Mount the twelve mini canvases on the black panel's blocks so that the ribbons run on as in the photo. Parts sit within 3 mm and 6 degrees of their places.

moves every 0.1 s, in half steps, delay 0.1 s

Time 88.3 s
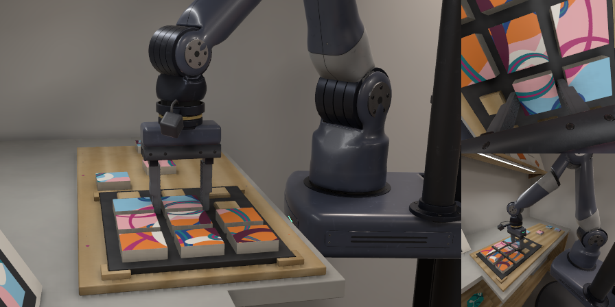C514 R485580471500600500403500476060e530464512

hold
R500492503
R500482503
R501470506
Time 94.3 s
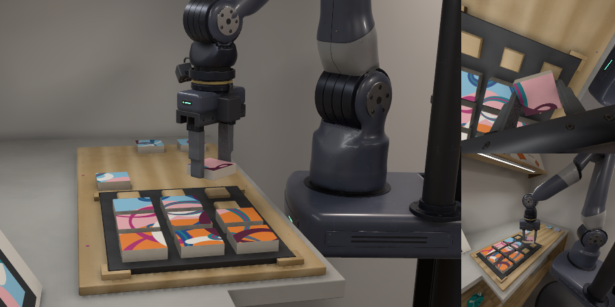C514 R496570486500600501569499572054e545457527

R522512462497566500500
R516510474498546499500
R509508484500526500500
R505504494500512500500
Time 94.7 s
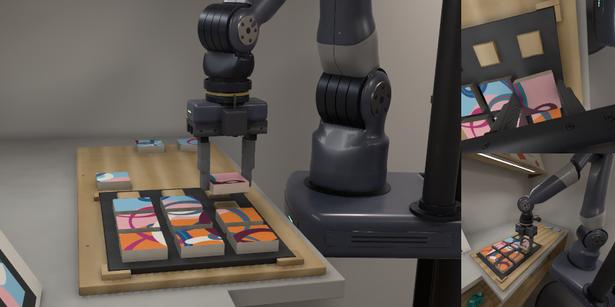C514 R502572476500600500596500527054e544458522

hold
hold
hold
R499500504502500501500
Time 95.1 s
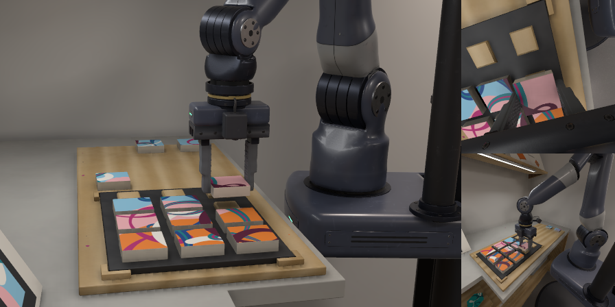C514 R502573475500600500597500524054e544458521

R501500506504500501500
R501500506506500502500
R498506506506500502500
R501516506
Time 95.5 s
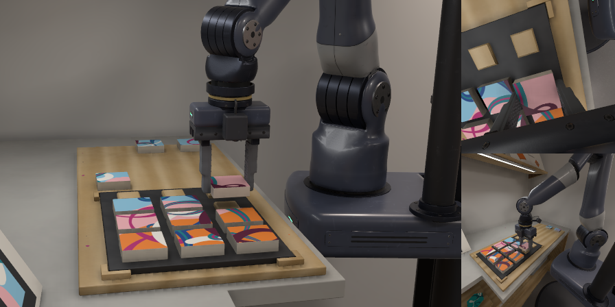C514 R502574476499600504597500524054e543458520

R501522506502498501500
R499524504
R500522503500500500500
R499518502
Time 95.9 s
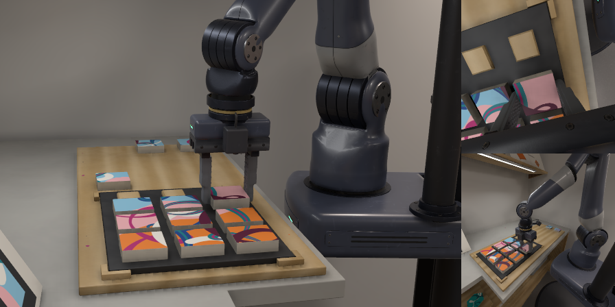C514 R502578477498600505597500525055e541459518

R500518503
R499518502
hold
R500512500
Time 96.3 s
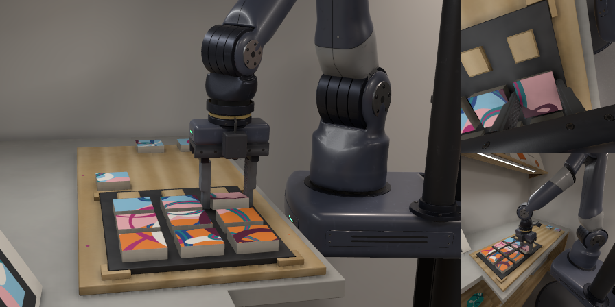C514 R502580477499600505597500525055e540459517

hold
hold
R500506500504500501500
R502500501510500503500
R502494501513500502500
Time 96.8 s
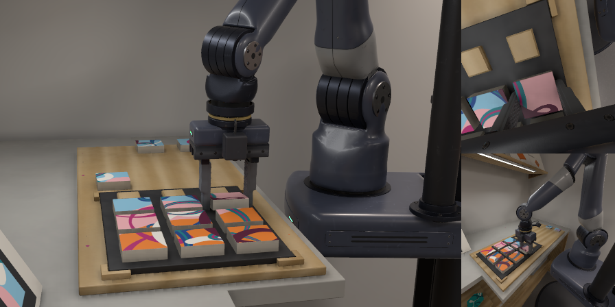C514 R502580477498600507597500524055e540460515

R502486501515500503500
R502486501513500502500
R500488500510502503500
hold
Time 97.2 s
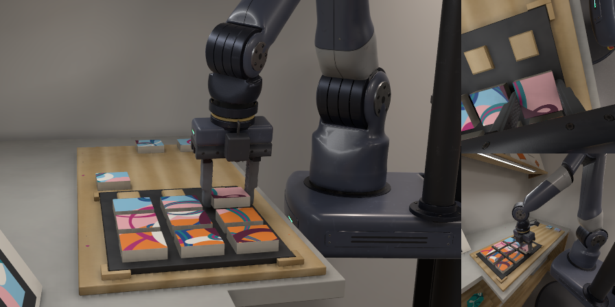C514 R502578477496599516597500524054e540460514

R500496503503500500500
R500498503
hold
hold
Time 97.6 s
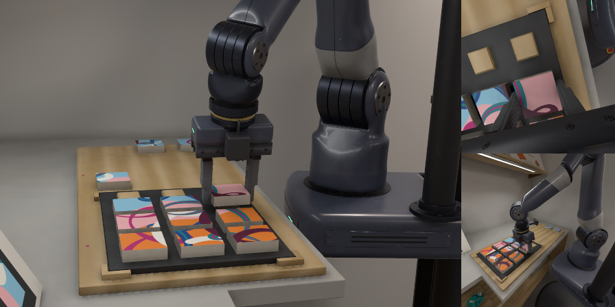C514 R502577477496598520597499524054e540461513

R500504500
R500508500
R500510500499498502500
R500510503
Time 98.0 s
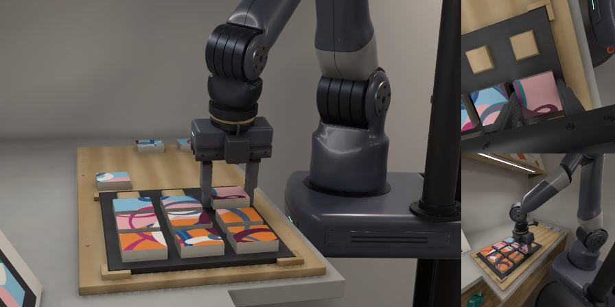C514 R502579476495598519597500524054e539461512

R499510504
R499508504
R500508503
R500510503
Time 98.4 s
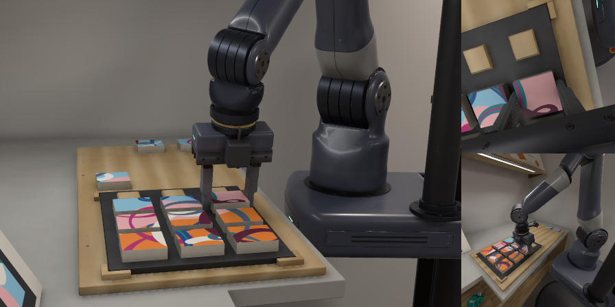C514 R502580476495598519597501525054e539461512

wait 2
R499506504
R500500503
R500494503501502498500
R500488503
R499486502
R499488502
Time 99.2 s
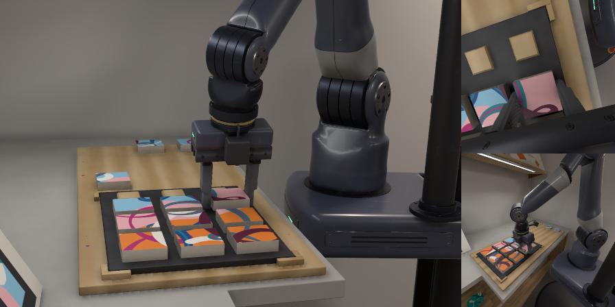C514 R502578476496598519597500524054e539461512

hold
hold
hold
R502502501
R503506500
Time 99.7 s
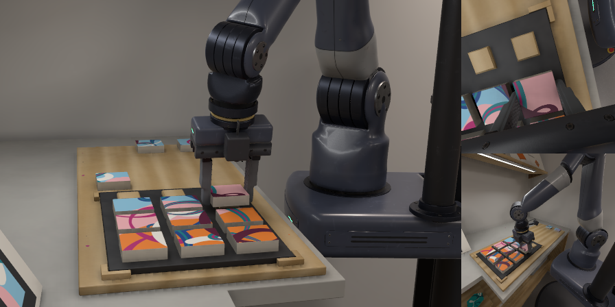C514 R502578476496598519597500524054e540461513

R502510501
R500512503
R500510503
R500508503
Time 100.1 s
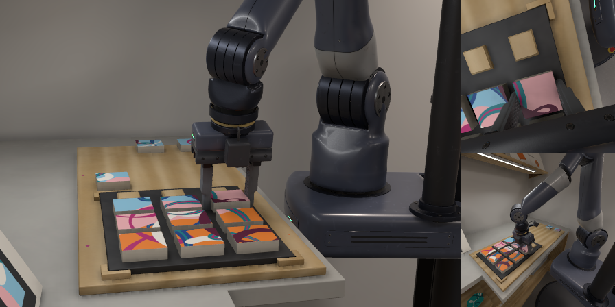C514 R502580476496598519597500524054e539461512

R500508503
R499510504
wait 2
R499504504
R500500503
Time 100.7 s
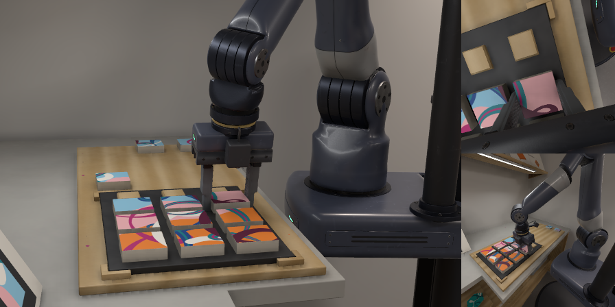C514 R502580476495598519597501524054e539461512

R500494503
R500486503
R499484502
R499488502
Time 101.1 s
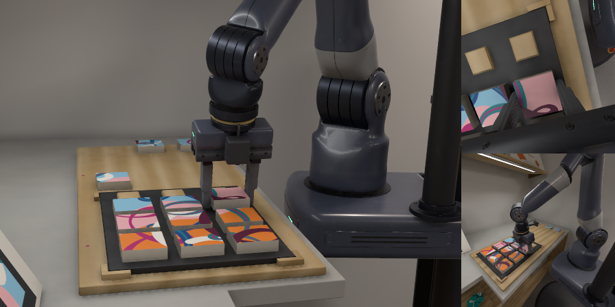C514 R502578477496598519597500524054e540461513

hold
hold
hold
R502502501
R502506501
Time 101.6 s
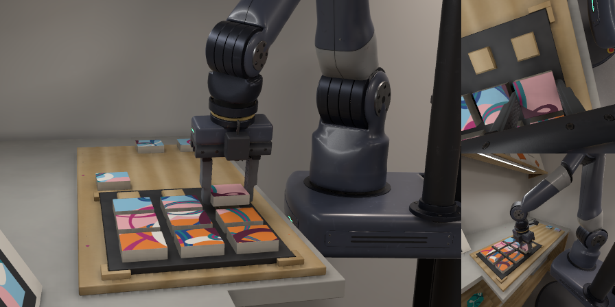C514 R502577477496598519597500524054e540461513

R502508501
R502508501
R500506503
R499504502
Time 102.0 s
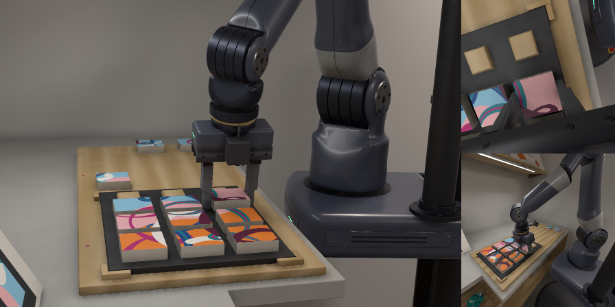C514 R502579476496598519597500524054e539461512

R499504502
R500502503500500500510
R500500503500500500506
hold
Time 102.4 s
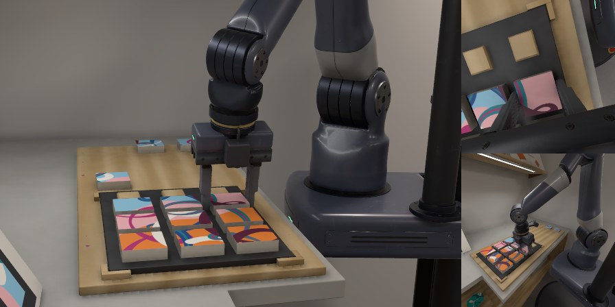C514 R502580477496598519597500524064e539461512

hold
hold
hold
hold
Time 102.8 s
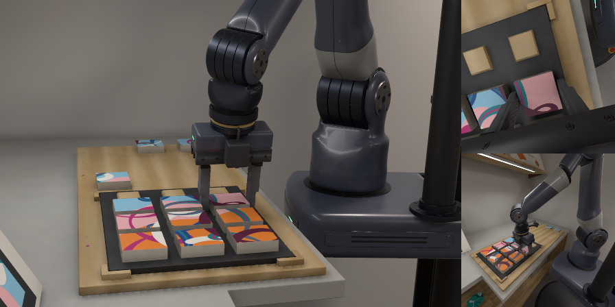C514 R502580477495598519597500524061e539461512

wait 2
R500490500
R501478498
R501466498
R499462504498500499507
R496466529
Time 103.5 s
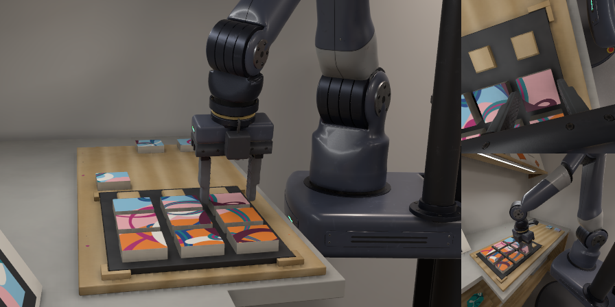C514 R502574476495598519597500524060e542460515

R490474559497500500500
R484484587496500499500
R480494604494500498500
R476500619494500498500
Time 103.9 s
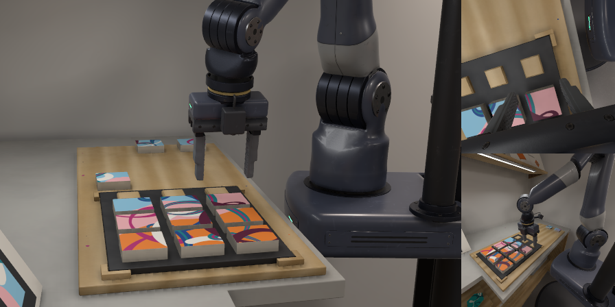C514 R499570490496599516597500524067e547456527

R475500627493500500500
R473498633493500500500
R473498633496500499500
R473500631496500499500
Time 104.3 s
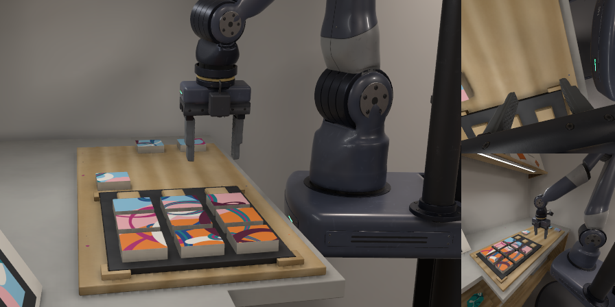C514 R494570515497599511597500524067e552455535

R471500632496500499500
R473500631496500499500
R473502633496502499500
R473504631496502499500
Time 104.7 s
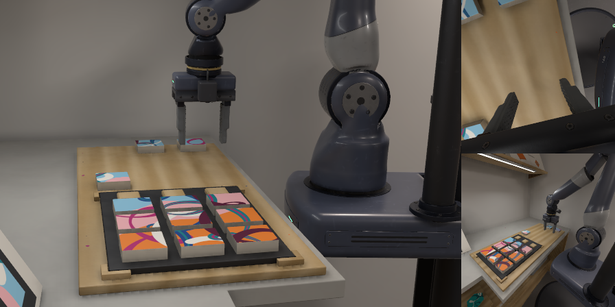C514 R488570546499600505597500524067e550455539

R473508626496500499500
R478512610496500499500
R483514589
R487512562500500500500
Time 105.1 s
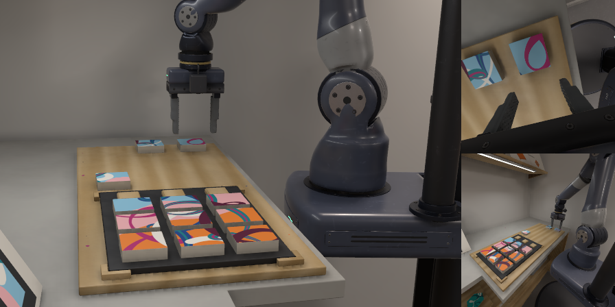C514 R483572571500600500597500523067e540457547

R490510537500500500500
R496506516500500500500
hold
hold
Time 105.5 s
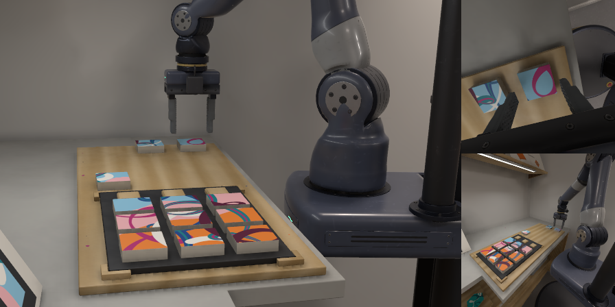C514 R482574578500600500597500523067e537458550

hold
hold
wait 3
R500508500
R499516502
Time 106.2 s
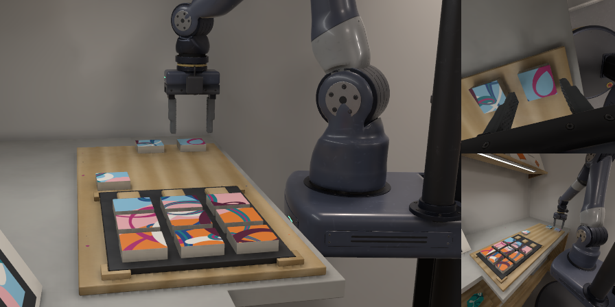C514 R482574579500600500597500523067e536459550

R500522503
R500524503
R502524501
R500522500
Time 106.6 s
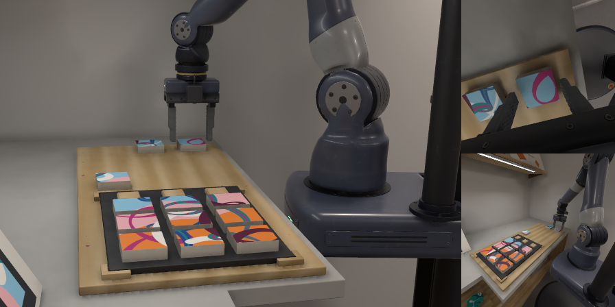C514 R481579579500600500597500523067e533460552

R500516500
R500510500
R502506501
hold
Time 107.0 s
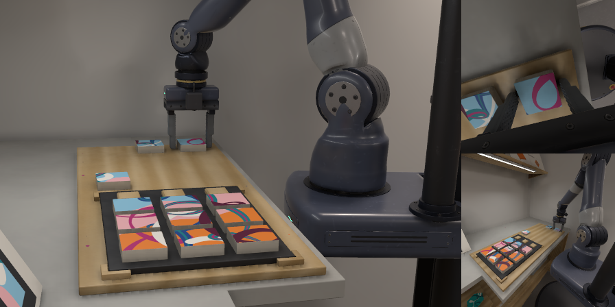C514 R481582579500600500597500523067e531461553

hold
R501498498500500500478
hold
hold
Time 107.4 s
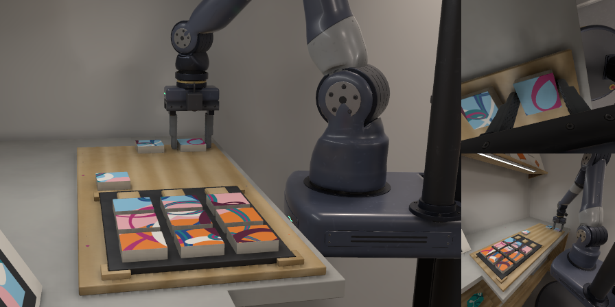C514 R481582579500600500597500523055e531461553

hold
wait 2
R500486500
R500472500
R500458497500498500500
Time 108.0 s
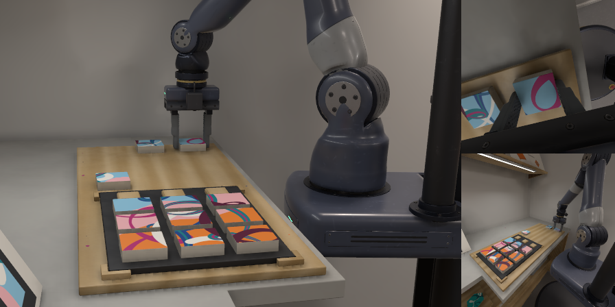C514 R481580579500600500597500523054e533460552

R499450492500494500500
R495454469500484500500
R489466443500472500500
R483482414498458499500
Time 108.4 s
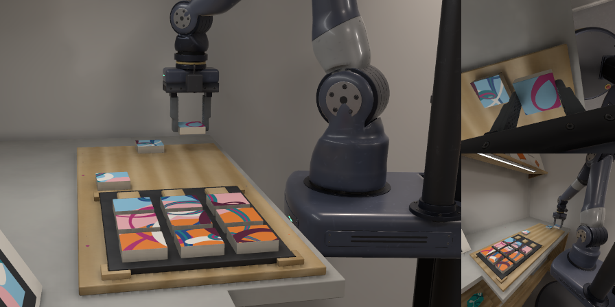C514 R481571576500600500596500529054e538458548

R479494389498446499500
R477500375500440500500
R476500369499438502500
R475500366497436500500
